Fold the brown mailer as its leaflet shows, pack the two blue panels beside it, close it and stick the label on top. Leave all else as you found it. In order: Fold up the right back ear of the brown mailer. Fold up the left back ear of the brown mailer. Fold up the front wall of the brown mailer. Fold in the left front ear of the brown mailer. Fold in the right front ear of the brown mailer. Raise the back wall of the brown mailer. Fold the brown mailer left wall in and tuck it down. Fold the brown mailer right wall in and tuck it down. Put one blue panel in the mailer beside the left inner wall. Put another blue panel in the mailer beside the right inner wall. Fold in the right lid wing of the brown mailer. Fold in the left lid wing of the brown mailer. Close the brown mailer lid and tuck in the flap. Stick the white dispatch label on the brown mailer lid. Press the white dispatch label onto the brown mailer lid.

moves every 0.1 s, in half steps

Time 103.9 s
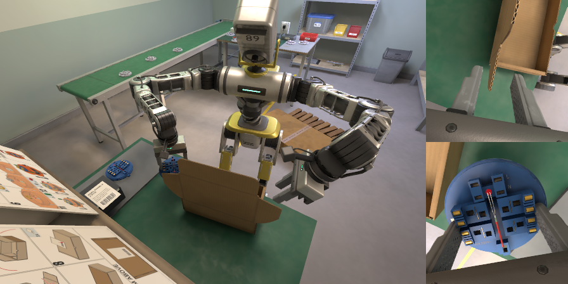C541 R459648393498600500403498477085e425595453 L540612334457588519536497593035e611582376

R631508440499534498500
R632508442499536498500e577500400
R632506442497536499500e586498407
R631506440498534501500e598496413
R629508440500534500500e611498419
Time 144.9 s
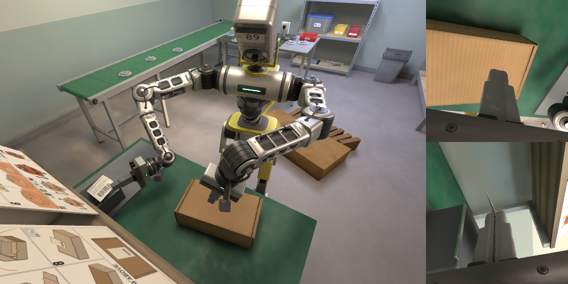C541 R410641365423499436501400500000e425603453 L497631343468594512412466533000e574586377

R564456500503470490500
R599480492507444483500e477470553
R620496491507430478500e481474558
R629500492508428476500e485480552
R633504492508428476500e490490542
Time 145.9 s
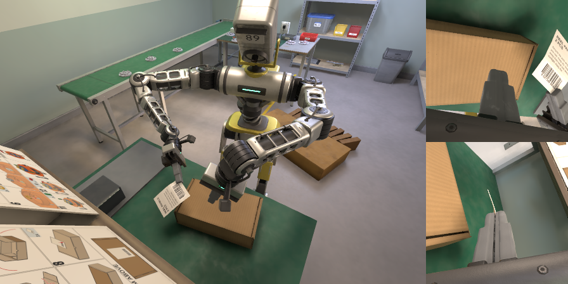C541 R473636363532521408478407472000e419597471 L497631343468594512412466533000e574587377

R600502506508444482500
R585502505508454487500
R570504505507460489500
R568498505504462488500
R569498507505460485500
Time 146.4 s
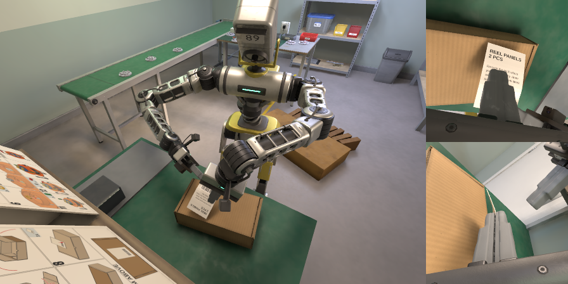C541 R494636365568519430482411458000e422617467 L497631343468594512412466533000e574587377

R573494508503460486500
R551496505503472490500
R520498503501488496500
R503498501
hold
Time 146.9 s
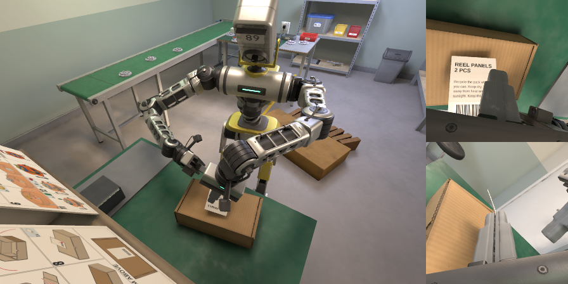C541 R502636366580516443484413453000e426624462 L497631343468594512412466533000e574587377

hold
hold
R496508489 L501514502
R493518479 L502530506
R495524485 L505546507
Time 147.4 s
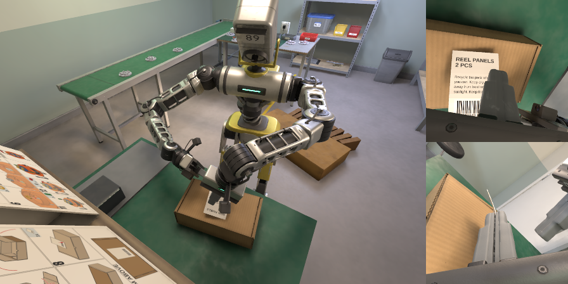C541 R502638363580516442484413453000e427626460 L497635343468594512412466533000e575588377

R499522496 L505554507
R502522506 L504558511
R503520509 L504556511
R503518509 L503546509
R503516508 L503536509
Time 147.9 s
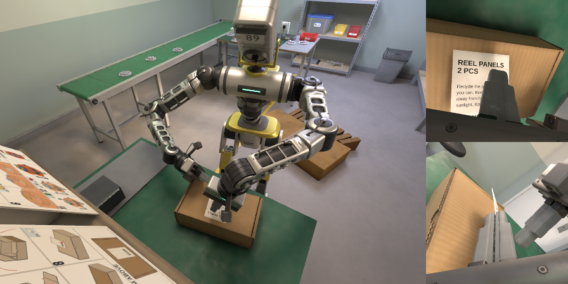C541 R502644364580516442484413453000e429629462 L498649346468594512412466533000e579595375

L502520506
R501502502
hold
hold
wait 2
L500514500e503500501
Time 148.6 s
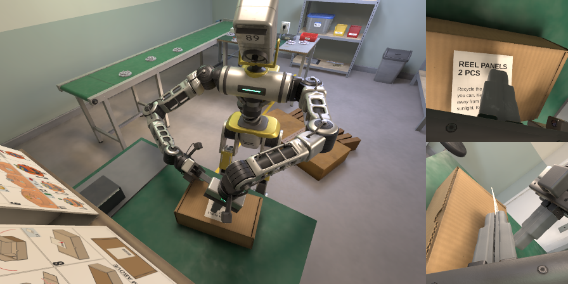C541 R502644365580516442484413453000e429630462 L498651347468594512412466533000e579597375

L501526502
R498500494 L501530502
R497500491 L501524502
R496498489 L501522502
R498498490 L502522499
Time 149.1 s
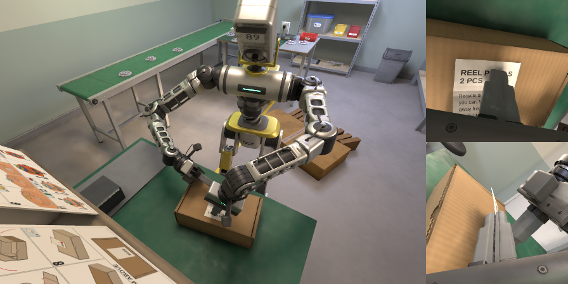C541 R501645363580516442484413453000e429630461 L498657347468594512412465533000e580599375

L502518499
R501496497499500498510
hold
R500498500500500500500
hold
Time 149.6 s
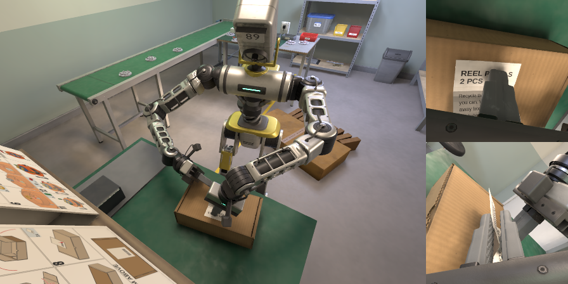C541 R501644363580516442484413453010e429629461 L498657347467594511412465533000e580599375

R501502497
R501502497
R496502499
R481498513
R466494525
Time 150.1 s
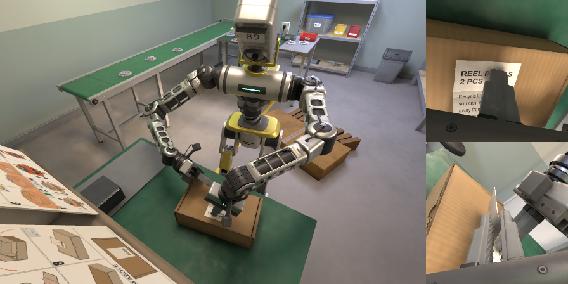C541 R500644364580516442484413453010e429629462 L498657347467594512412465533000e580599375

R460492531
R461492529
R477496519
hold
hold
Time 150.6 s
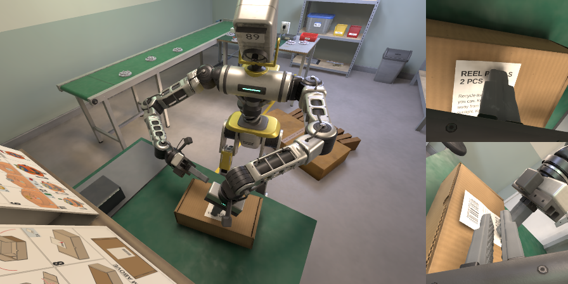C541 R493642370580516442484413453010e425627470 L498657347467594511412465533000e580599375

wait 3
R499502496
hold
R499502496
hold
hold
